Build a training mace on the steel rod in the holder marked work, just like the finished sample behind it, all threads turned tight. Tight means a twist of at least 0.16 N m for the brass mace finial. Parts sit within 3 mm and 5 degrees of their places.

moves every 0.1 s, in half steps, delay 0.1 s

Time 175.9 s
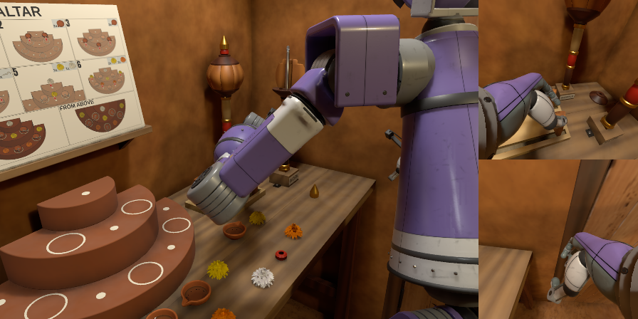C522 R629624510474591531577500563030t516516607i516578608m506543574r490540566e693568459 L510604510538577552581500441016t515475624i515432626m507456575r490459566e490579399

hold
hold
L500500500
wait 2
L503516506500498500500t500498500i500502500
L506532511
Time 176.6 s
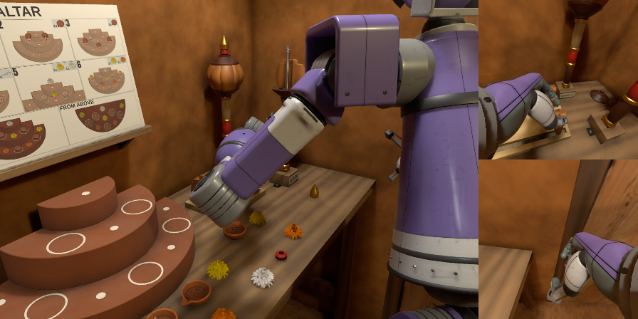C522 R629624510474591531577500564030t516516607i516578608m506543574r490540566e693568459 L510605510538577552581500441016t515475624i515432626m507456575r490459566e491579398

L507538512
L507532510
L504520504
hold
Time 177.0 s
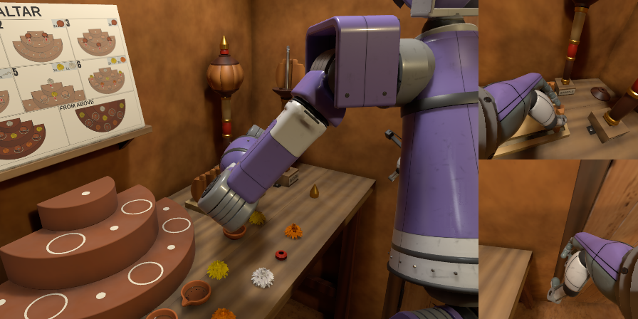C522 R629624510474591531577500563030t516516607i516578608m506543574r490540566e693568459 L512613512538577552581500442013t515473624i515434626m507456575r490459566e495584400

hold
Lt500497500i500504500
Lt500495500i500506500
Li501507500
